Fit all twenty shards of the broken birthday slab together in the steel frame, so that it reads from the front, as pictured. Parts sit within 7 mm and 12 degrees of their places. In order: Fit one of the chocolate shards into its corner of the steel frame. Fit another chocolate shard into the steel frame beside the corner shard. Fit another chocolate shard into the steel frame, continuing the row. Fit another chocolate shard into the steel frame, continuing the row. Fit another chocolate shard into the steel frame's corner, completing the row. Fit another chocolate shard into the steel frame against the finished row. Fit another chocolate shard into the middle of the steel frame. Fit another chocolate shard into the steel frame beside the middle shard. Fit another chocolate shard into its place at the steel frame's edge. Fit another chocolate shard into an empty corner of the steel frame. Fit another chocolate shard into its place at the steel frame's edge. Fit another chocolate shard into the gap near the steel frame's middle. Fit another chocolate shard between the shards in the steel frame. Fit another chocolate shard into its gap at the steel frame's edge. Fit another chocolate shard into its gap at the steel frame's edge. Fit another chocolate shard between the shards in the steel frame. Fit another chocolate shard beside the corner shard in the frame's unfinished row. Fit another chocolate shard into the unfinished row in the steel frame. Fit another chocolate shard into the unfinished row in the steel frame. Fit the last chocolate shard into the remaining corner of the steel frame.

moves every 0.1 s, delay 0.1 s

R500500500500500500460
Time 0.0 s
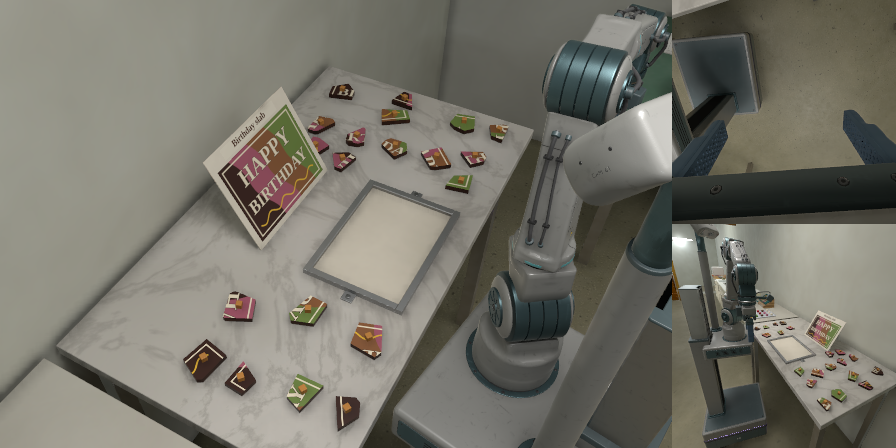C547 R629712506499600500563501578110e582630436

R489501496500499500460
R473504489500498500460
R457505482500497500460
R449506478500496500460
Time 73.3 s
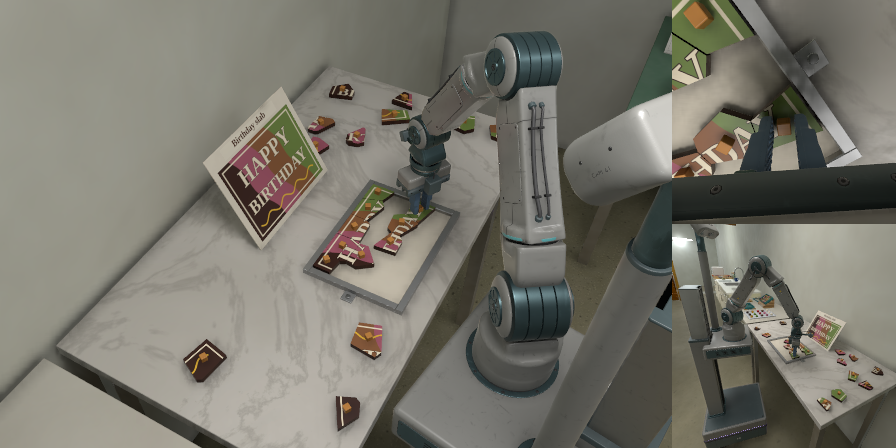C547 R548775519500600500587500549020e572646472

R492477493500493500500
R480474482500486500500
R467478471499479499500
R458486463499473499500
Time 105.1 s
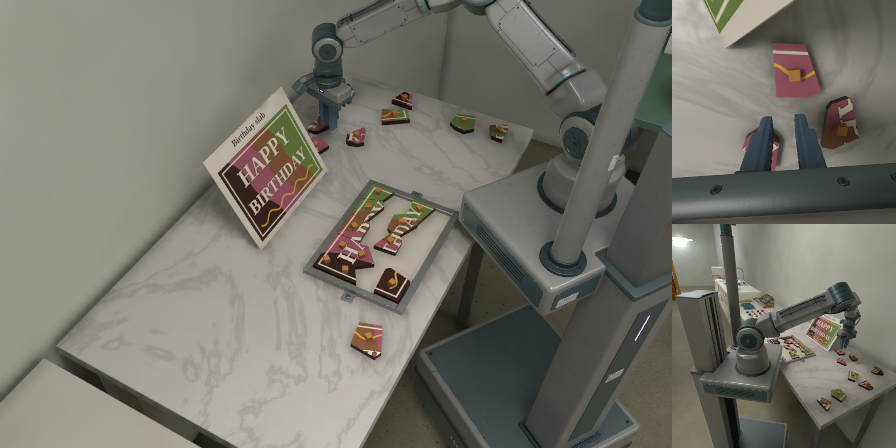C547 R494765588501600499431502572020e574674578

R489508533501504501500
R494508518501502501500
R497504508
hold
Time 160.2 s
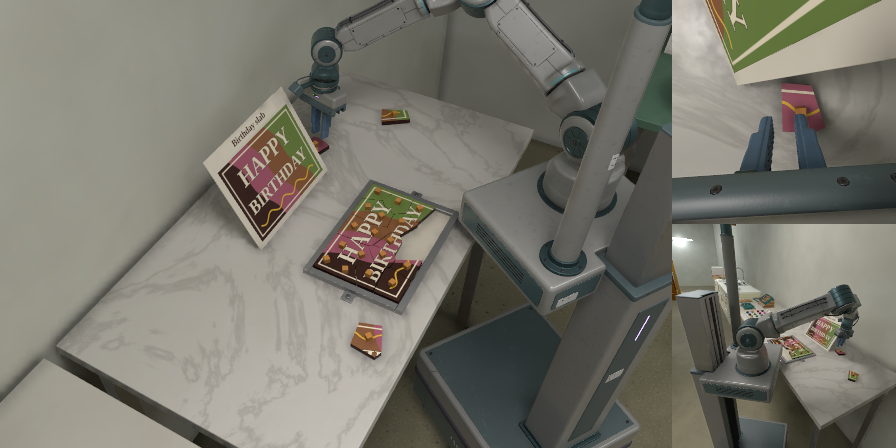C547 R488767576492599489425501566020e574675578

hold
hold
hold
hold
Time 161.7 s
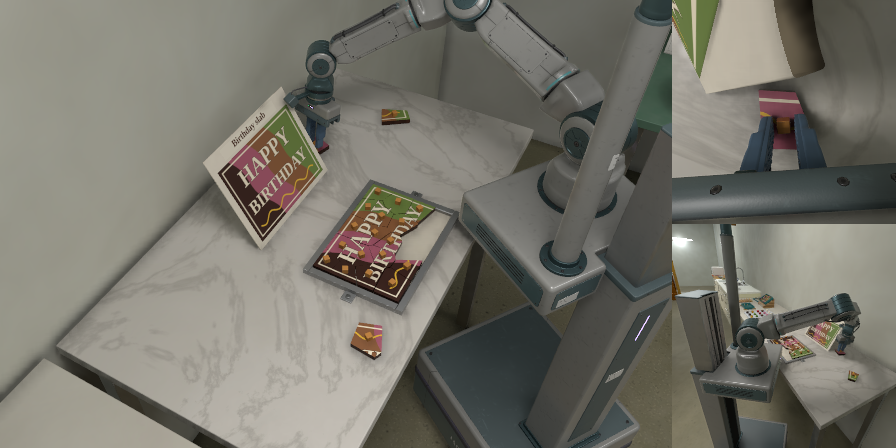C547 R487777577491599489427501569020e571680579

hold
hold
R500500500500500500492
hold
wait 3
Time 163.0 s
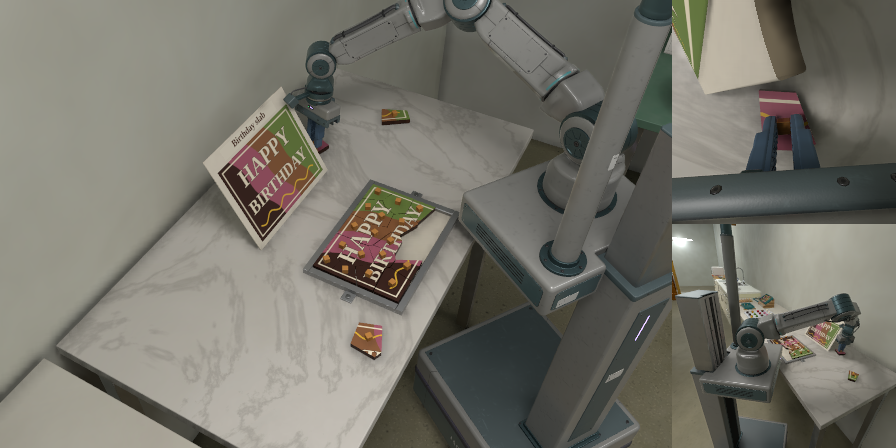C547 R487775577491599489427501568013e571679579

R507479496500478500500e508495504
R512481493500467500500e510498507
R516485491500461500500e511498508
R518489488500458500500e510498507
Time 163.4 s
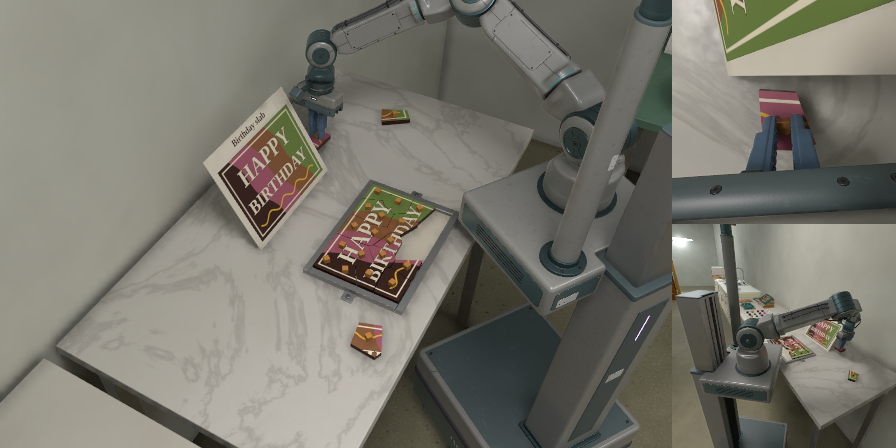C547 R490767575495599487408501540013e575677581

R520492486500457500500e509498506
R522494485500457500500e509497505
R523495484500457500500e509497505
R525497482500458500500e510496505
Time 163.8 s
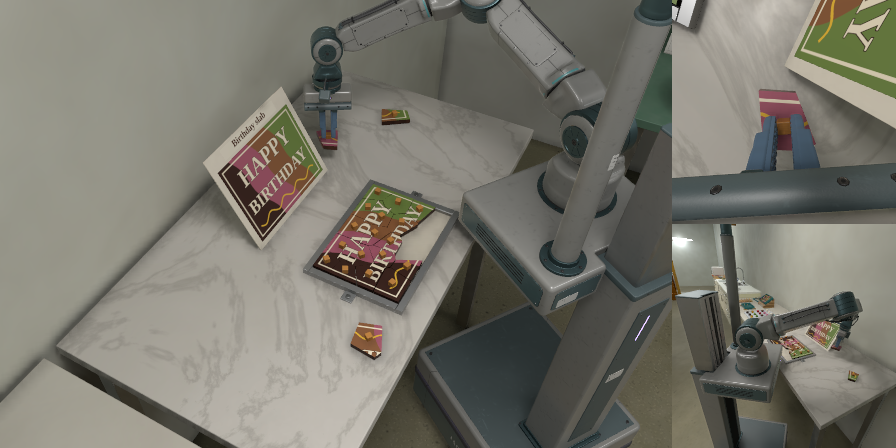C547 R498764569503599486402501481013e579676583

R528499479500458499500e511496505
R532499474500459499500e512493504
R537499468500461499500e514490504
R541499460500466500500e514486502
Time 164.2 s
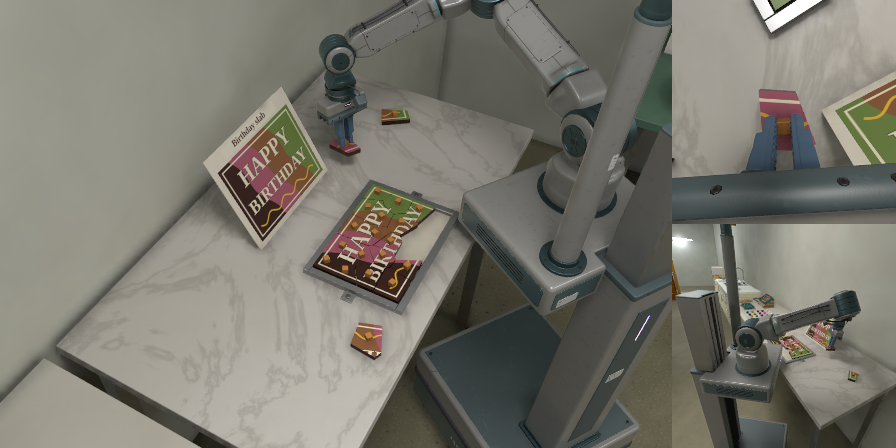C547 R510763560511599491429501430013e584673584

R543500452500472500500e512484499
R542500445500479500500e506484494
R538500440499486499500e498485490
R533500436499492499500e489486485
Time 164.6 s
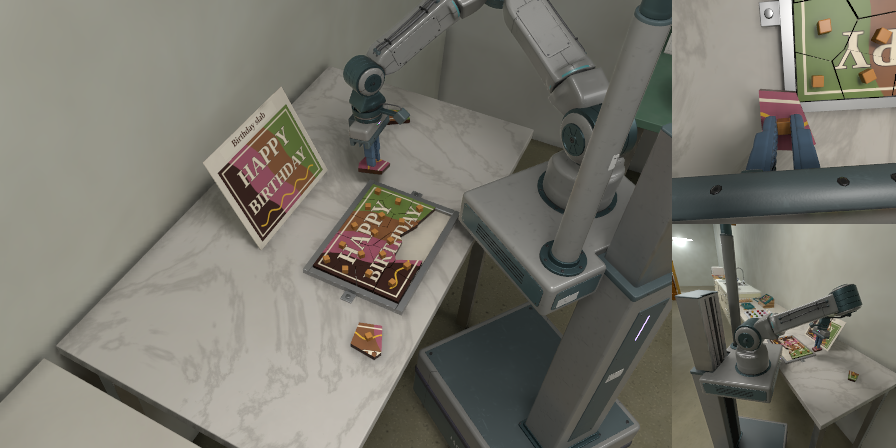C547 R527763540513599495459501409013e587666582

R528499433499496500500e480488479
R523500431500498500500e473491475
R518501430500499500500
R514504431
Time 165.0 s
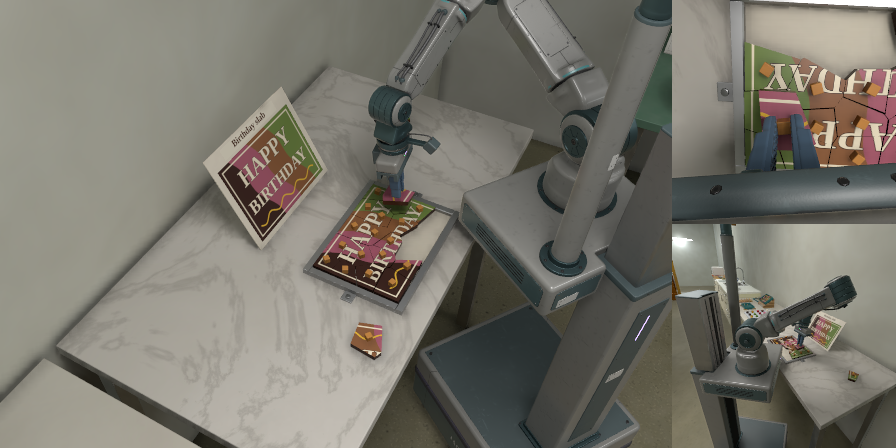C547 R538763513514599496465501406013e577662573

R512508436499500499500
R509512450
R505517470499500500500
R502515486e485511492
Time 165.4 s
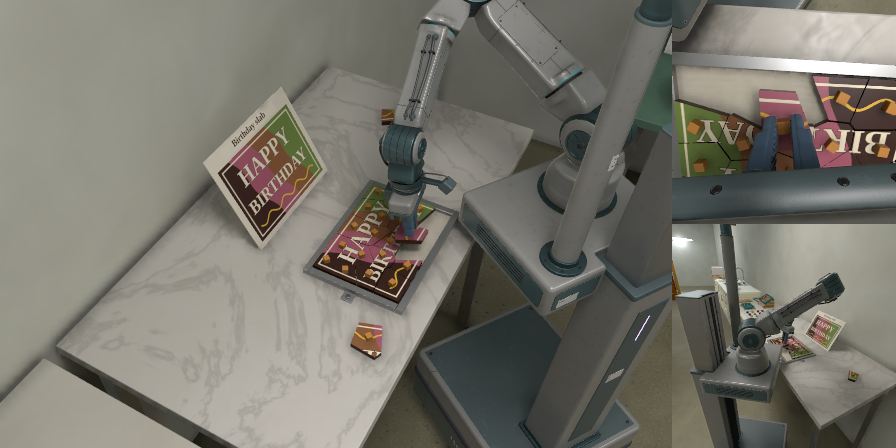C547 R541767490514599496465501406013e563663560

hold
hold
hold
hold
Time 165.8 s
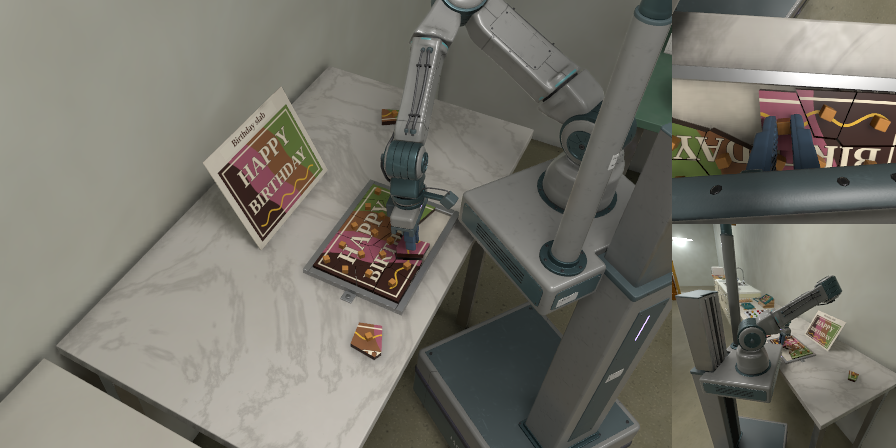C547 R542770488514599496465501406013e561665560

R500503500500499500500
R500506500
R500508500
R500509501
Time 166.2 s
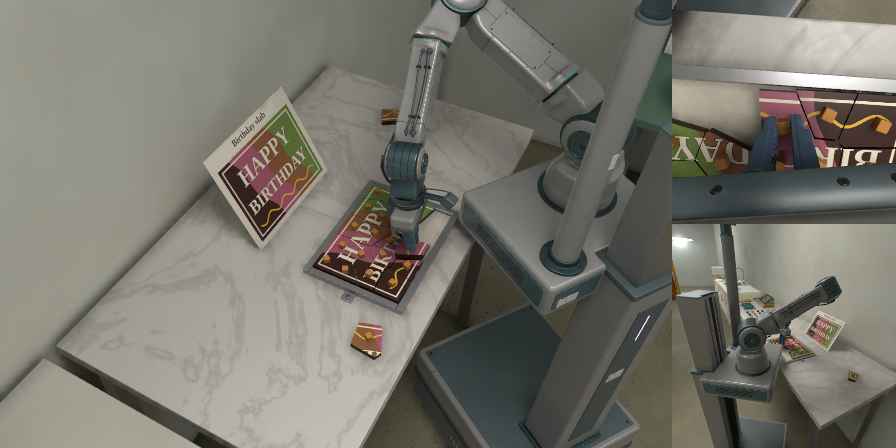C547 R542772488514599496466501406013e560666560

R500509500
R500507499
R500504499
hold
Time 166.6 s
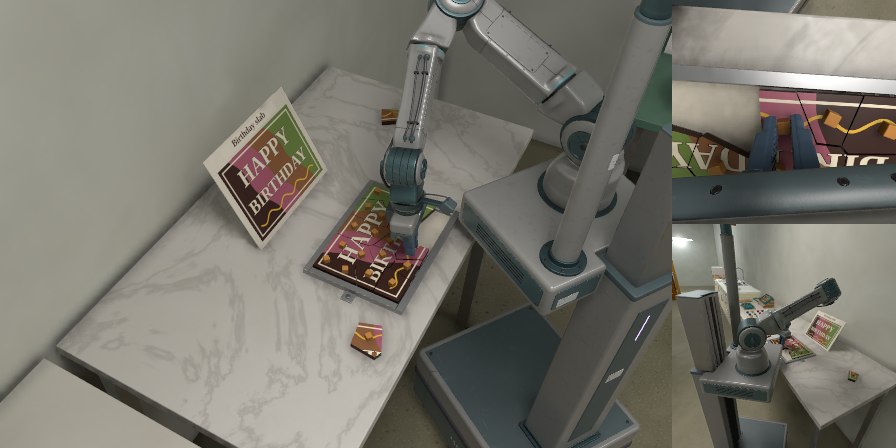C547 R542775488514599496466501406013e559668559

hold
R500500500500500500507
hold
hold
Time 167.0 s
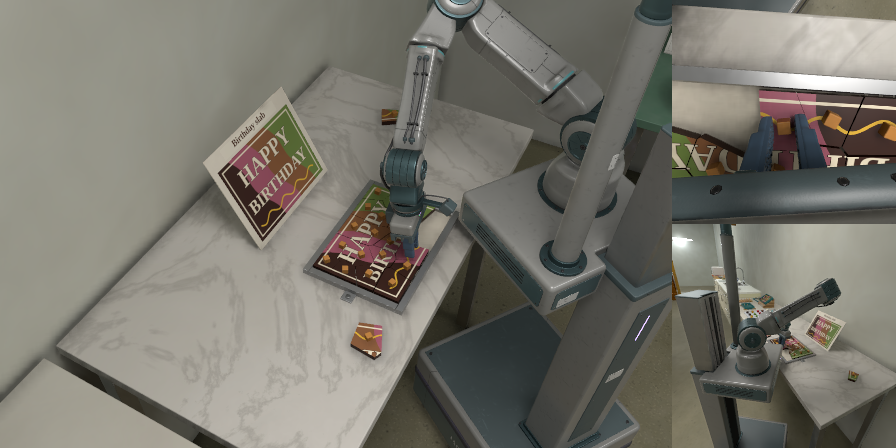C547 R542775488514599496466501406020e559668559

hold
R500496500
R500489500
R500479500501500503500
R500471500502500508500
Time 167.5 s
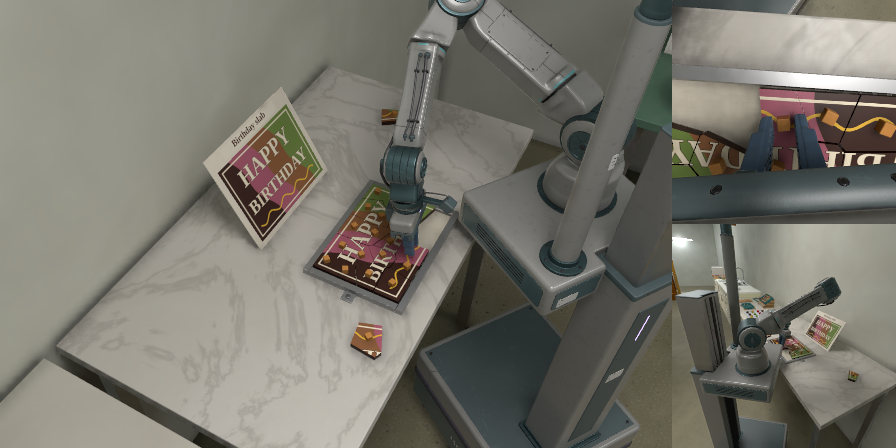C547 R541771488513599496466501406020e561665559

R500469500503500510500
R500474500503500508500
R500484500502500505500e511486497
R500493500
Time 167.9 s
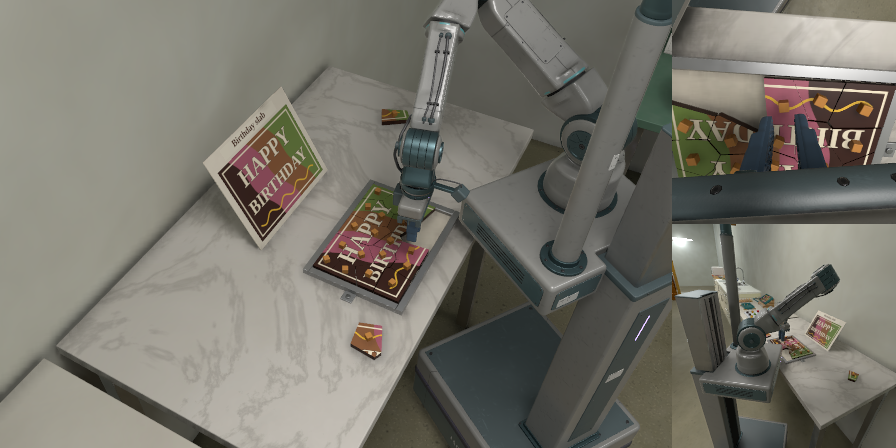C547 R542761488502600500466501406020e568654556

hold
hold
hold
B496500504
B484500515
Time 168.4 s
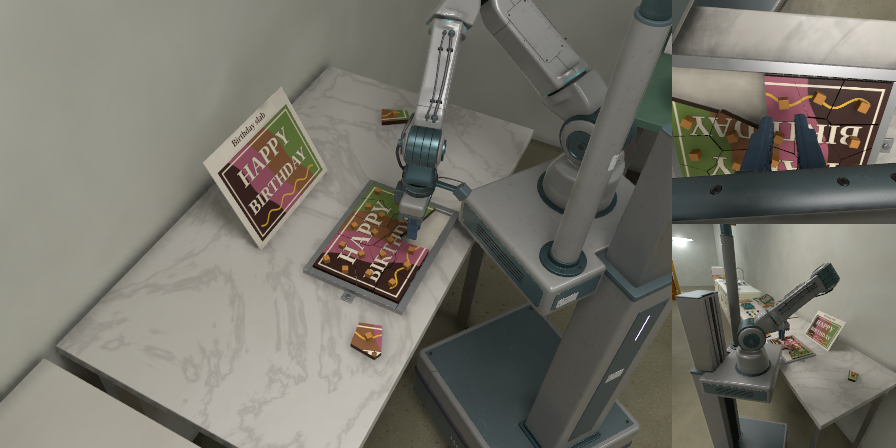C547 R541761488501600500466501406020e568654556

B467499531
B452498546
R502499496 B445497552
B446498549
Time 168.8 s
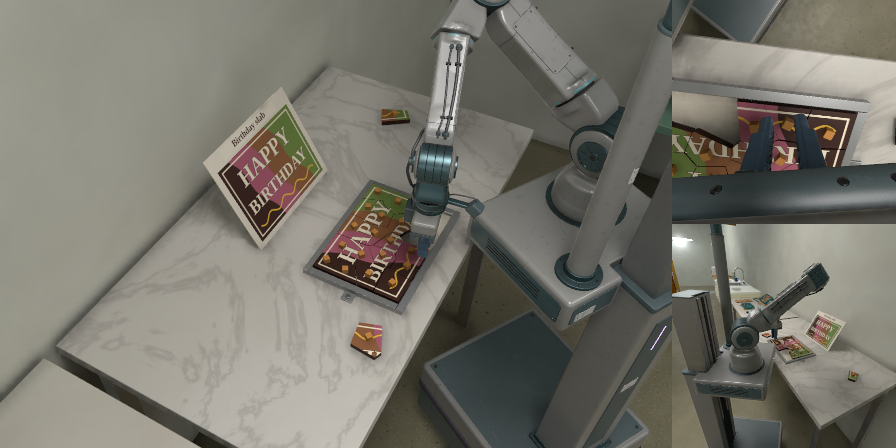C547 R549761467501600500475500403020e570654534

B455498540
B470499526
B487500512
R498501503
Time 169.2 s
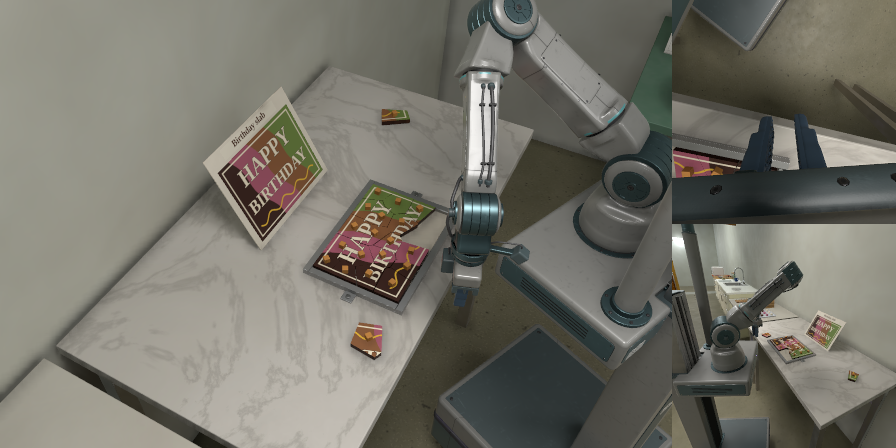C547 R561760443501600501486501401020e573654515

hold
R500500501
hold
hold
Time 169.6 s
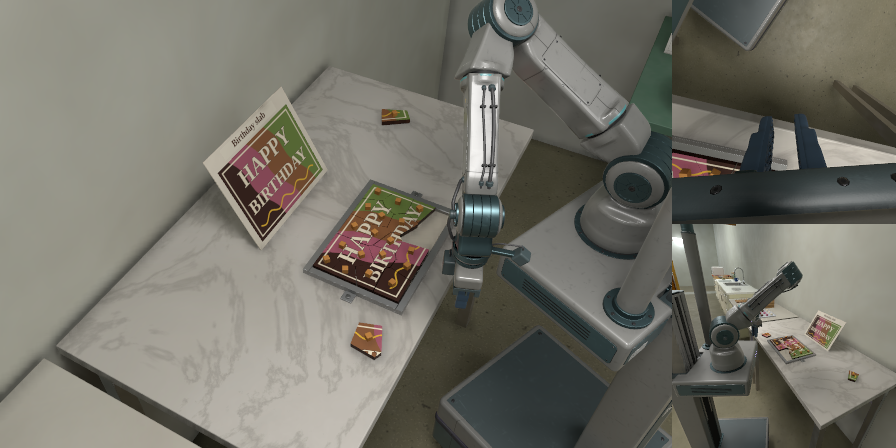C547 R560761444501600500485501401020e573654517

hold
R491499498500504500500 B500500500
R480499495500509500500
R468499493500516500500
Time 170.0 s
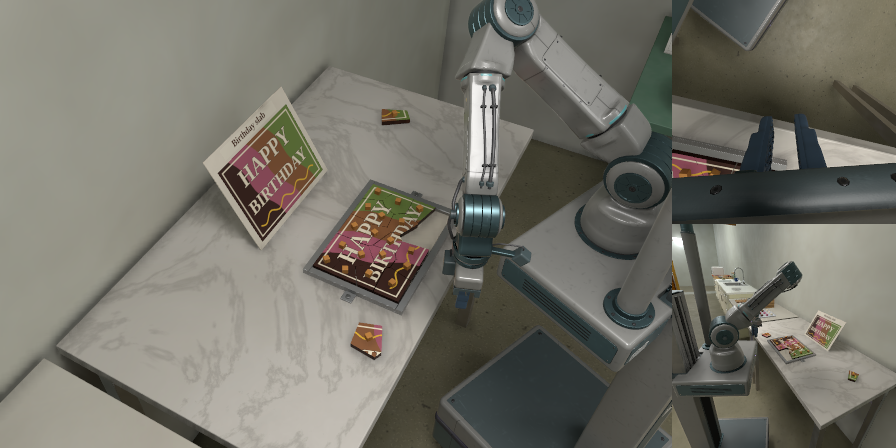C547 R558760444501600500481501402020e572654516

R461499492500522500500
R457498490500529500500
R455499489500533501500e488508484
R454499489500534501500
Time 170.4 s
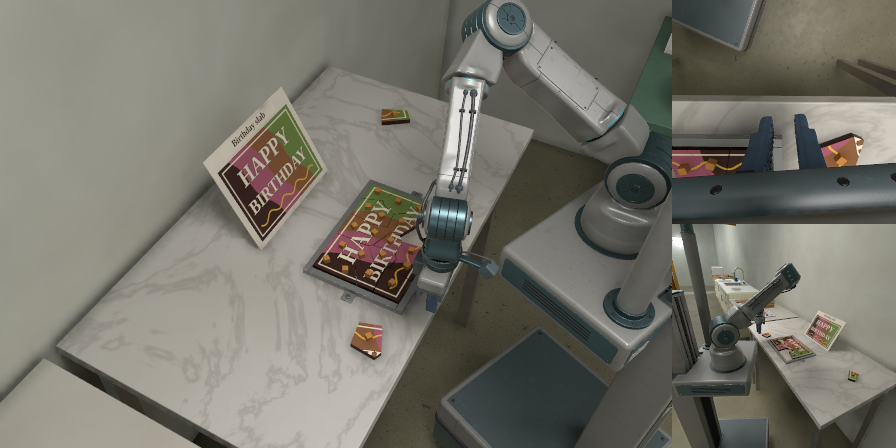C547 R542760440501600500450501413020e568657510

R455499489500534500500
R457499489500530500500
R460500490500525501500
R469501492500518501500
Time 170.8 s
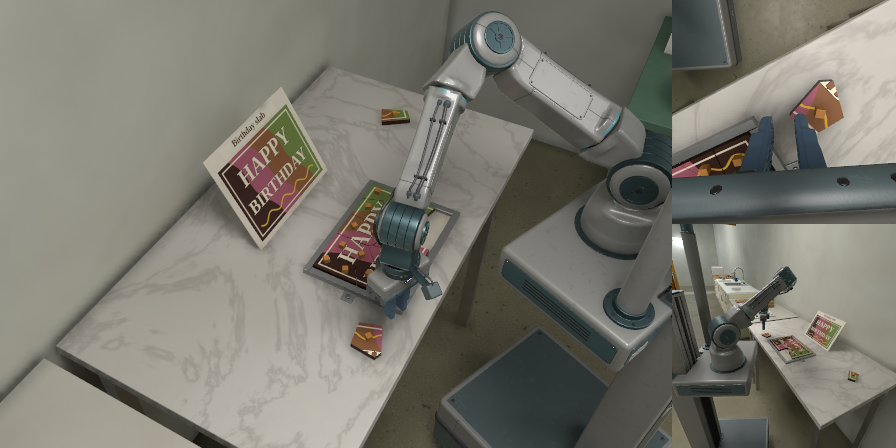C547 R522760436501600500415501447020e562661503

R478502495500511501500
R489502497500505500500
hold
R500500500
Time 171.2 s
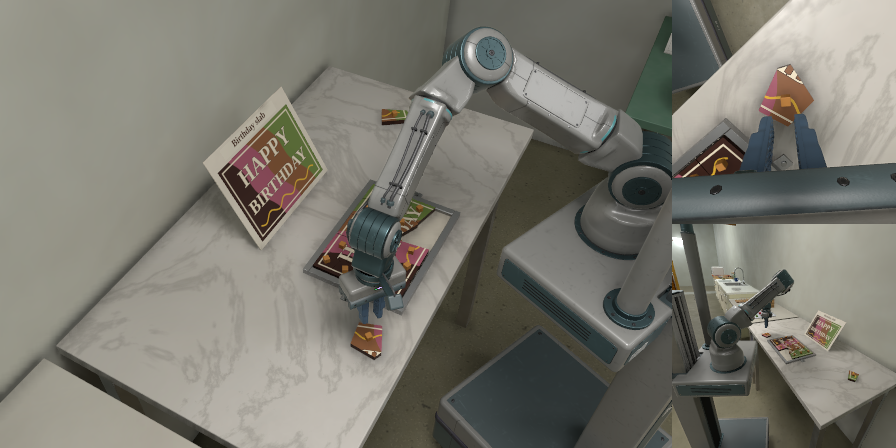C547 R516761434501600500410501456020e560663500

hold
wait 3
R501500501
hold
hold
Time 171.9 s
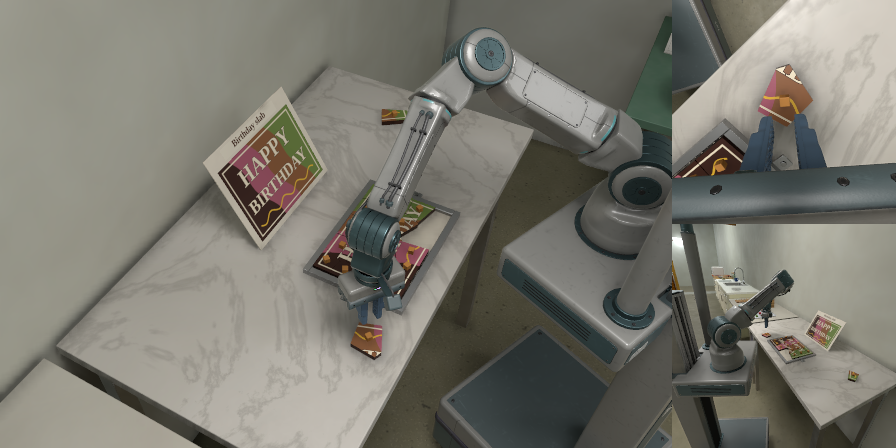C547 R516761434501600500410501456020e560663500

hold
R500507500
R500514499
R500520499500499500500
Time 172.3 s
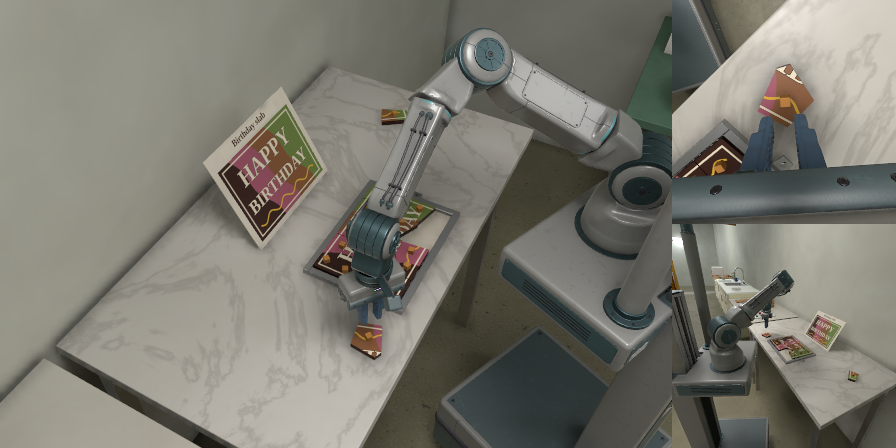C547 R516763434501600500410501456020e560665499

R500521499e493513499
R500522500e493513500
R500521500e493512498
R500520499e494511497
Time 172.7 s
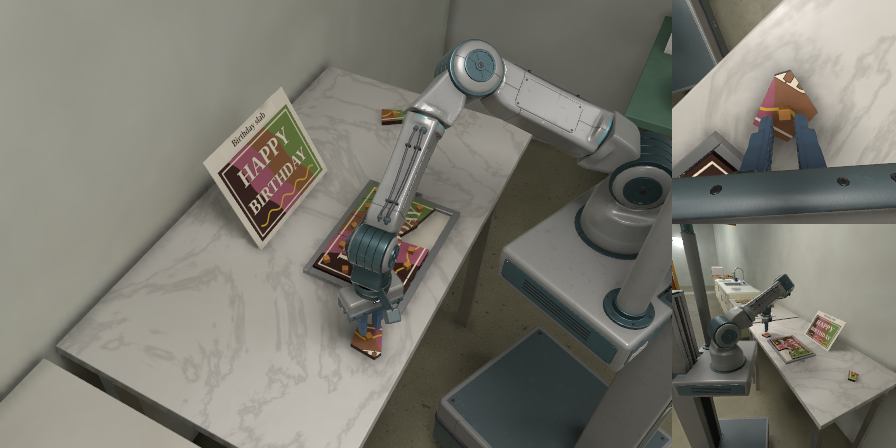C547 R516772434501600500411501455020e557670499

R500517499e495510498
R500511500
R500504501500500501500
hold
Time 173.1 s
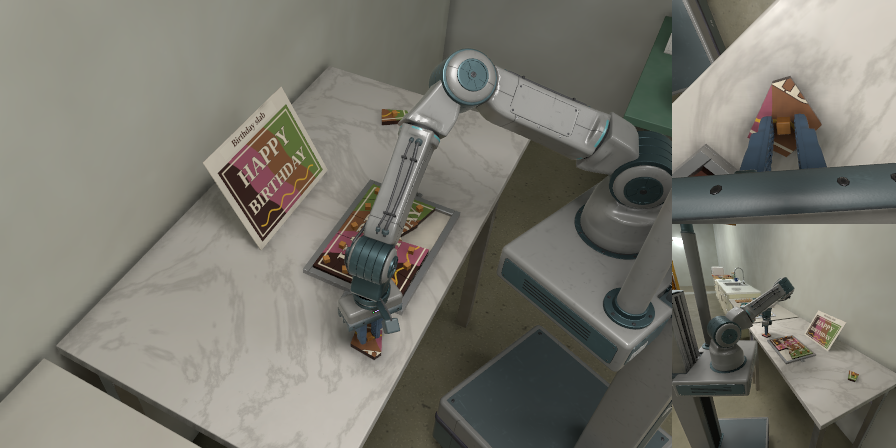C547 R516777434501600500411501455020e555672498

hold
R500499500
R500499500500500500492
hold
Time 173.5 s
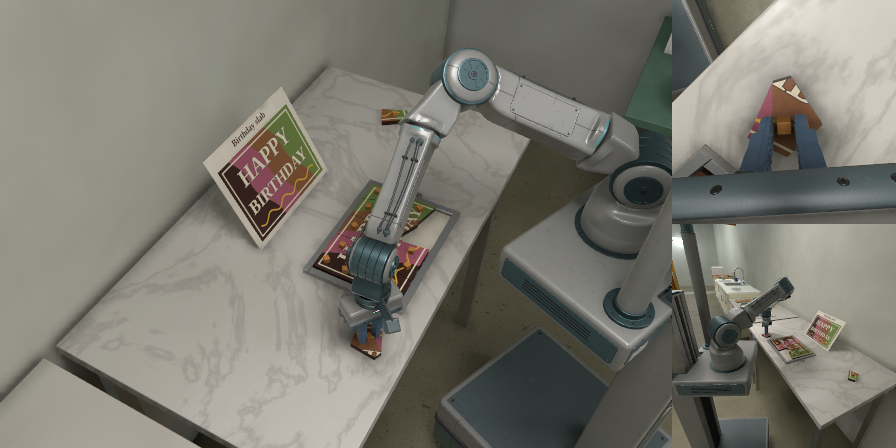C547 R516777434500600500411500455013e555672498

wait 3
R500499500
R501494500500501500500
R501485501
R505476509500507500500
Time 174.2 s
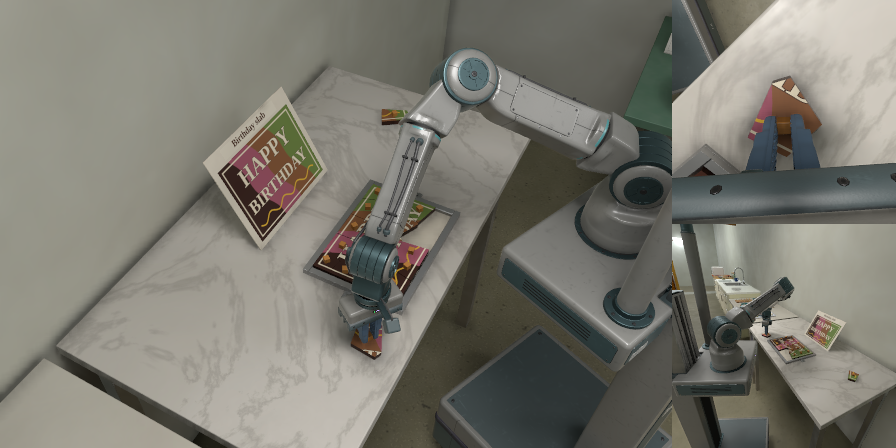C547 R516775434500600500410500456013e556670498

R511471522500517500500
R517474535500528500500
R521482544500535500500
R523492547500539500500e529470524
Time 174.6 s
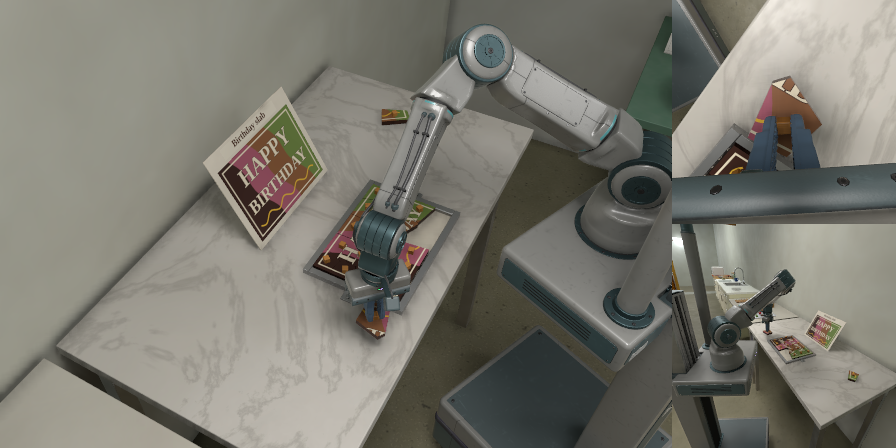C547 R521765444500600500402500482013e566657506

R522497547500540499500
R521499545500540499500
R520500544500541500500
R520500544500541500500
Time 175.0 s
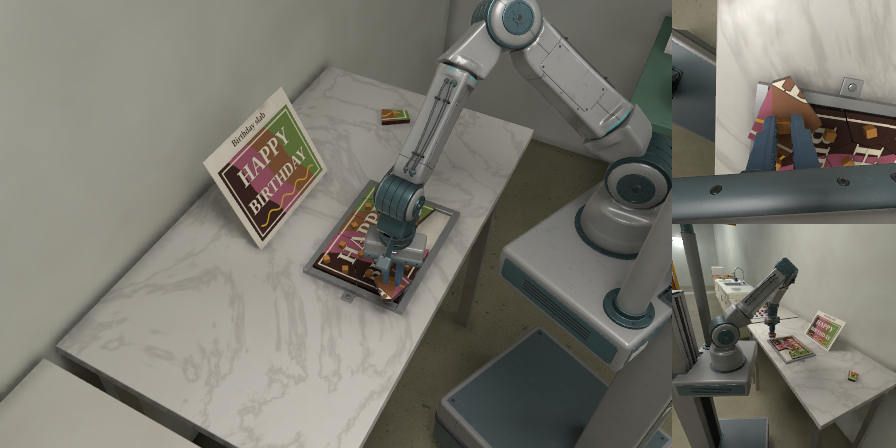C547 R531764465500600500410500544013e577647512

R520500545500541499500
R519500546500540499500
R520501547500540500500
R521504548501537500500
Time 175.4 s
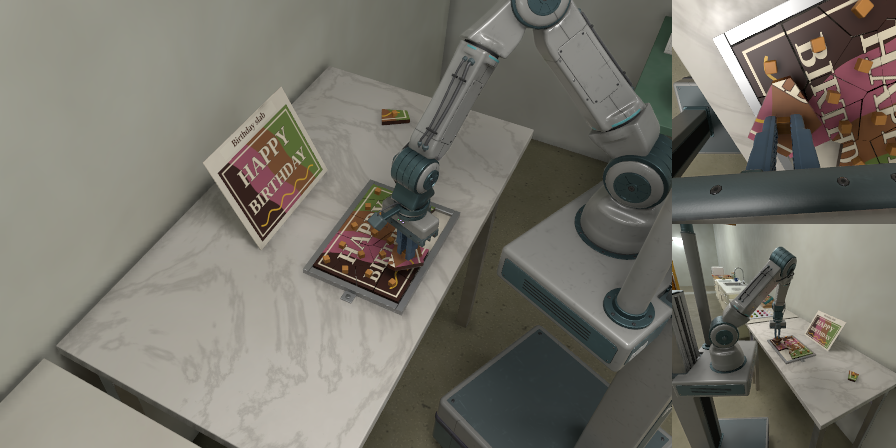C547 R538764480501600500443501582013e588639515

R521508548501533500500
R517513539500526500500e509499511
R510517525500517500500
R505515512500508499500
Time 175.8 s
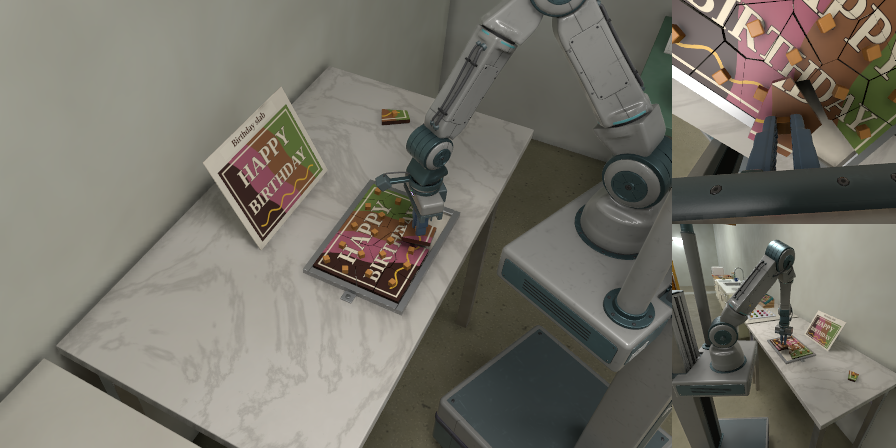C547 R546768498500600500483500598013e592637518

R501508503
hold
hold
R500503501500500501500
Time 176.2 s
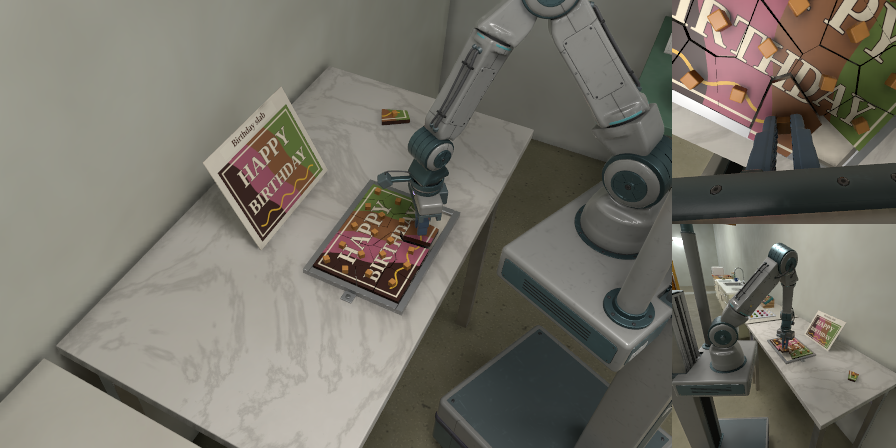C547 R547771499501600500487500599013e590639519

R500506501500501501500
R501508500
R501509499
R500509499
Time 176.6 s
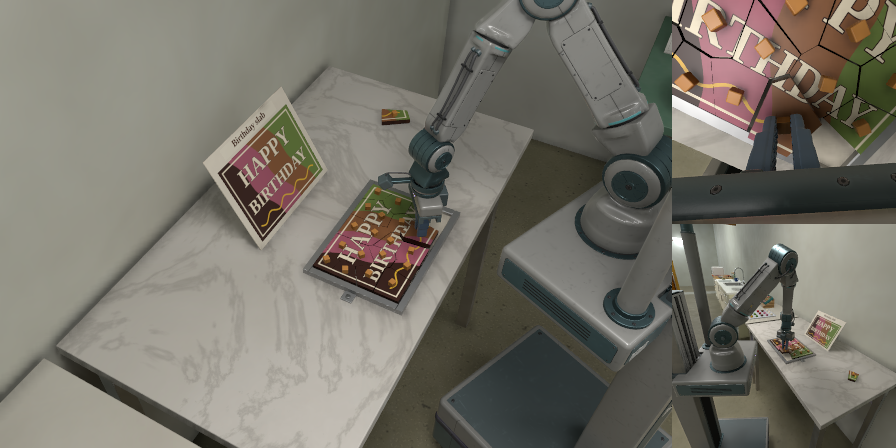C547 R547773499501600500488500599013e588640518

R500507500
hold
R500501500
hold
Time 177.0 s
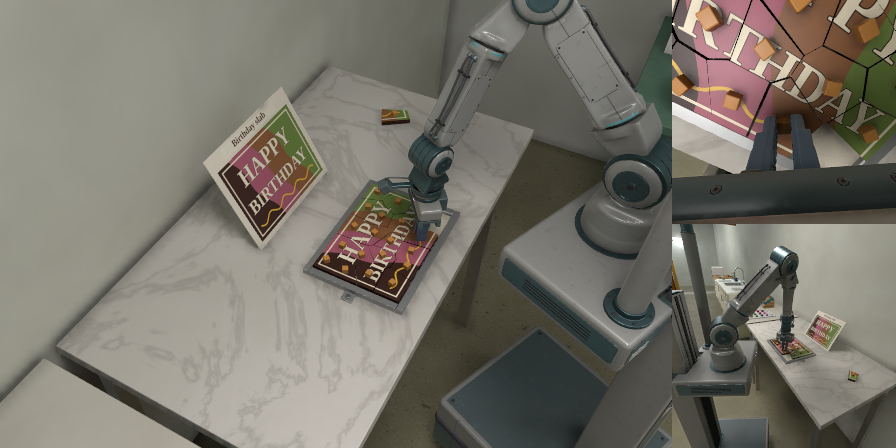C547 R547776499500600500488500599013e587641518

hold
R500501500500500500507
hold
hold
hold
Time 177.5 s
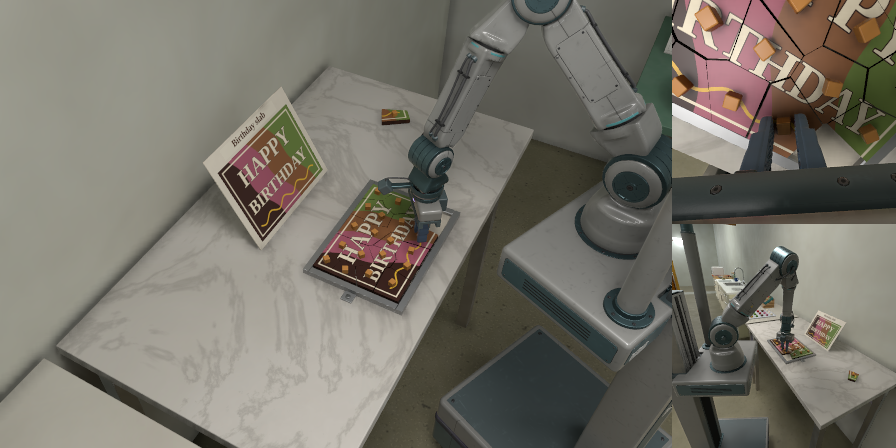C547 R547776499501600500488500599020e587641518

R500494501
R501485502500501500500
R500476512500504500500
R499473530500509500500
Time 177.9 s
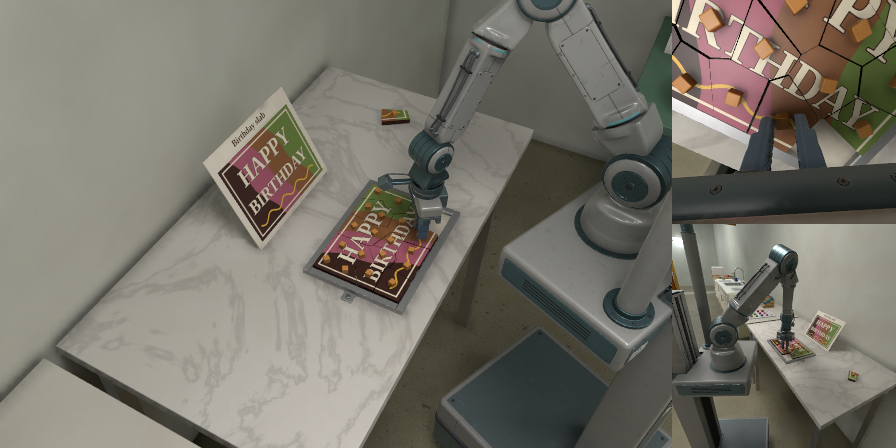C547 R547771501500600500490500599020e591638519

R497478549500515500500
R495487563500520500500
R495495568499523500500
R495499569499525500500e513511528
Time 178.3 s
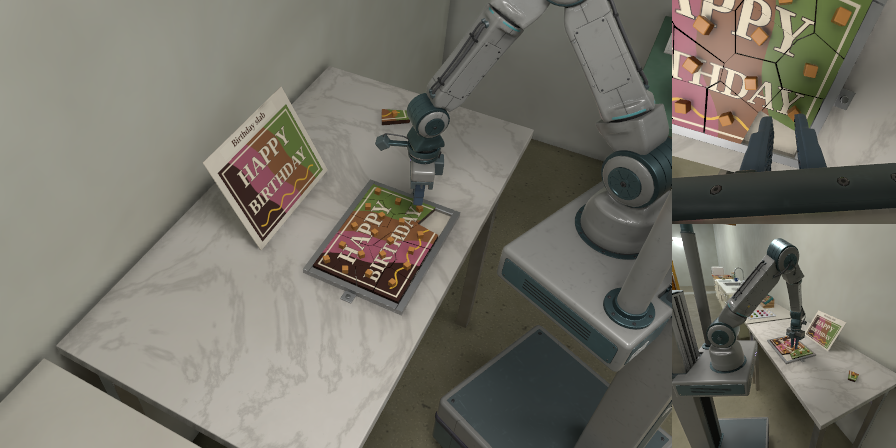C547 R545764527500600499519501598020e601637527

R495500569500527500500e509513527
R495501568501528500500
R494501568501529500500
R495501567500529500500
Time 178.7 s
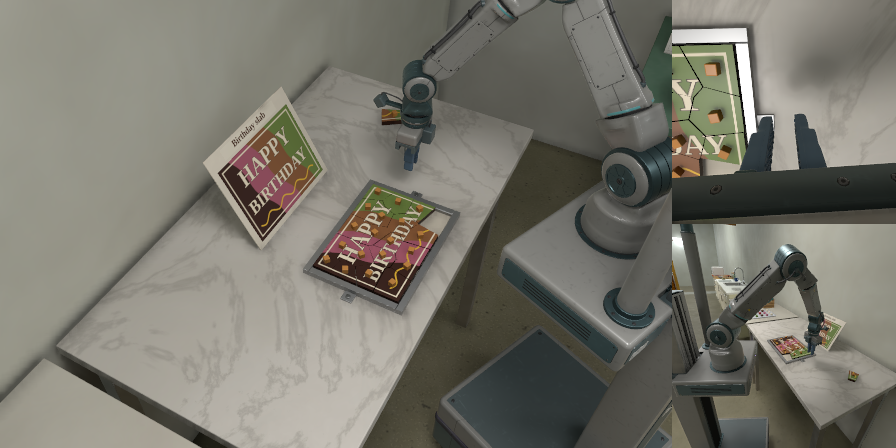C547 R543765555501600499556500583020e603643537

R494499568500529500500
R494499568500528500500
R494500568501527500500
R494501568501525500500
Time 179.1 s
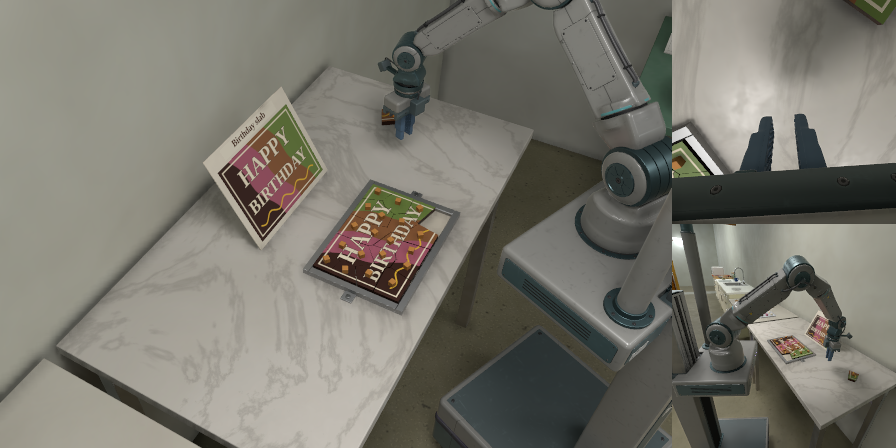C547 R542765579501600499581500559020e602652546

R494501566501522500500e495534523
R494503563500519500500e494538523
R496506552500514501500
R497509536501509501500
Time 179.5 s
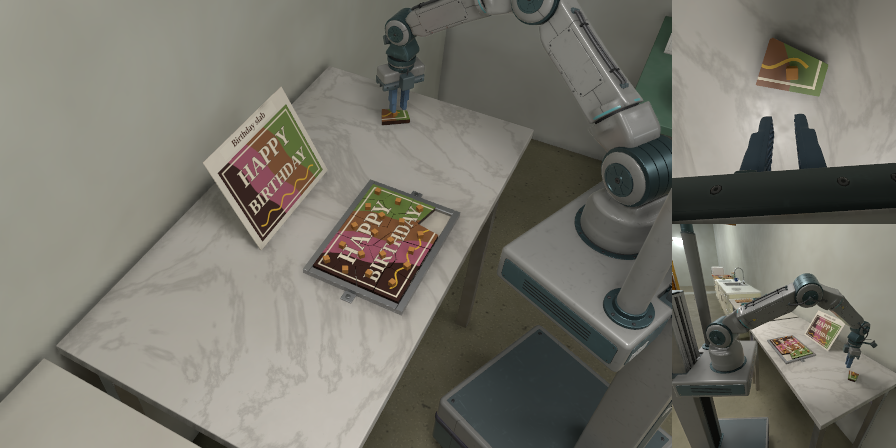C547 R540766604500600499594500535020e600666555

R498508520501505500500
hold
hold
hold
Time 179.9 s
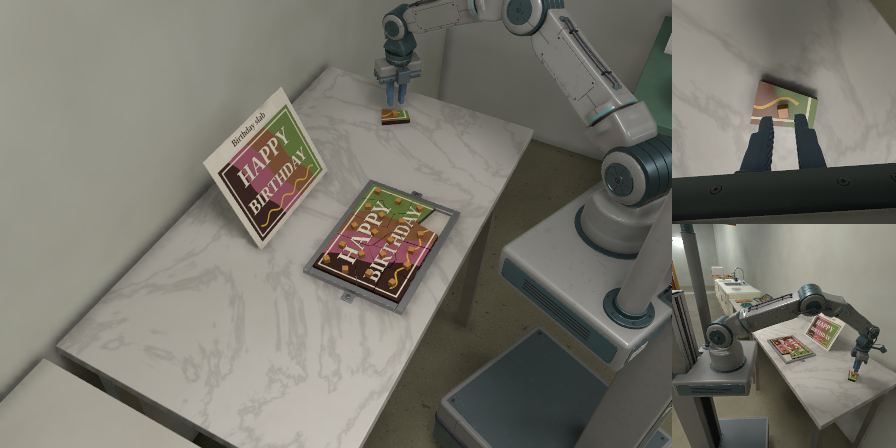C547 R539768609501600499595500531020e598671557

hold
R500509500
R500517500
R500523500
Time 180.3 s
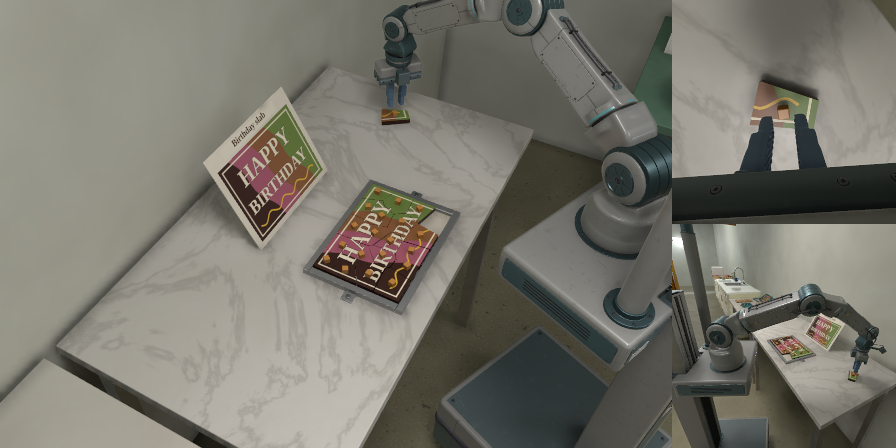C547 R539771609501600499595500531020e598673557

R499520501
R500513500
R500505500
hold
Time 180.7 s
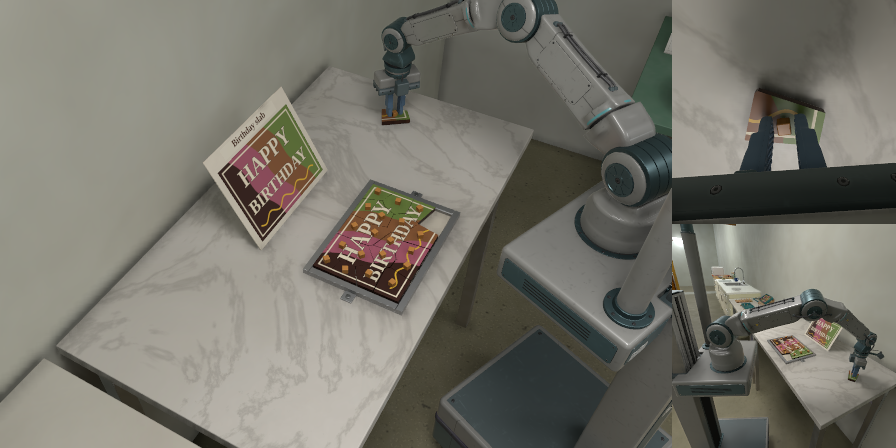C547 R539777609500600499595500531020e597676558

hold
hold
R500499500500500500492
hold
hold
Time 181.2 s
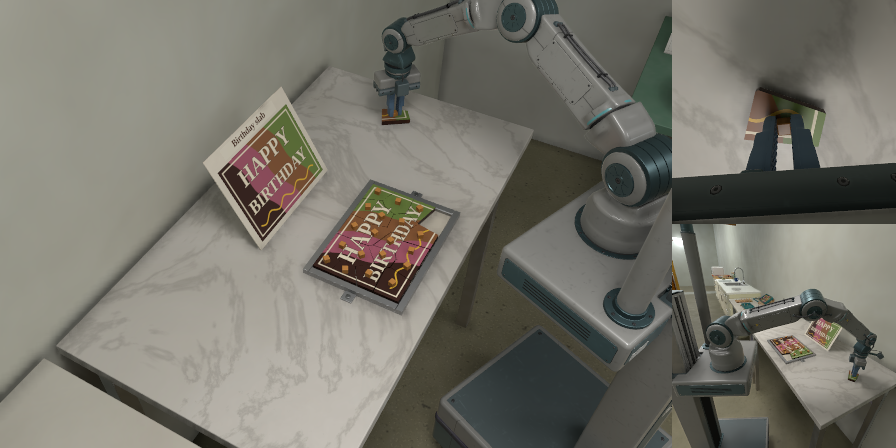C547 R539777609500600499595500531013e597676558

R500500500
hold
R500499500
R500494500
R500487500
R501478492500498500500
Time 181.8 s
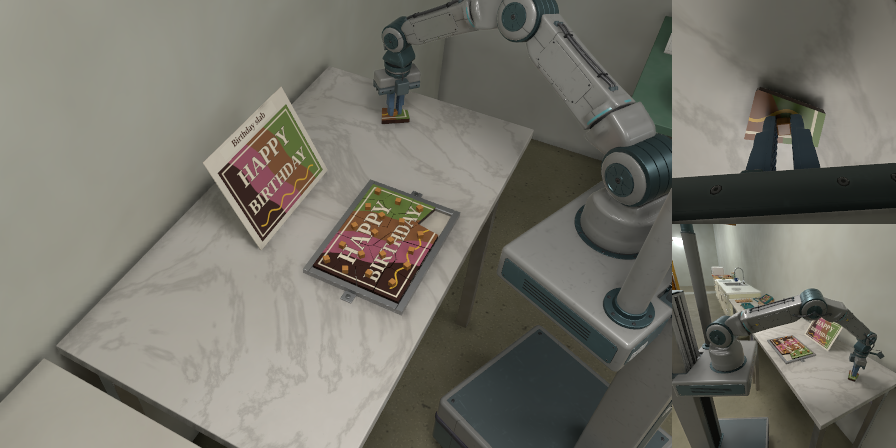C547 R539775609500600499595500531013e597675558

R504471479500494500500
R507472462500490500500
R510481448500487500500
R512491439500485500500e515460479
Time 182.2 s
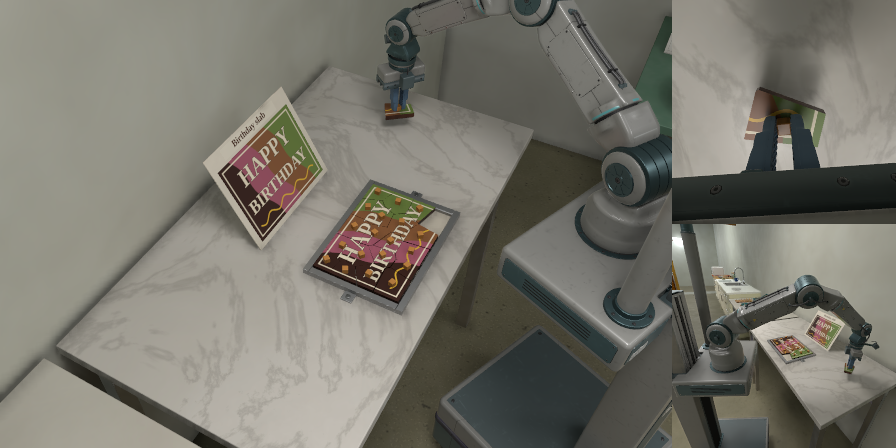C547 R541765595500600500591500542013e601659551

R512496436500483500500
R512498435500481500500
R512499435499480499500
R512500435499480499500
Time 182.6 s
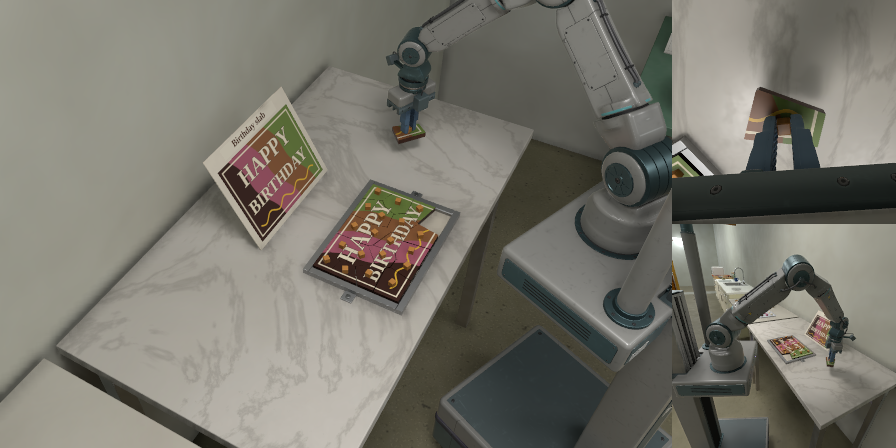C547 R546764569500600500577500564013e605646542

R513500436499480500500
R513500436500479500500
R513500436500480500500e502482478
R513500435500481500500
